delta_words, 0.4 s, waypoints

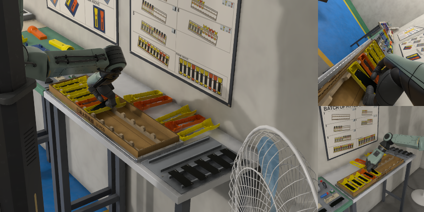R -161 842 1635, 25 94 23, -64 -1 77, 10, tips 23 35 129, 24 76 131, 8 53 80, -13 50 71. Base. Camera 870, 1 46 89, 100 -2 0

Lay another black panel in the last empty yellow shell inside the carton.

R right 0 open 1t500499500i500501500m500500499r500500500 B500500500
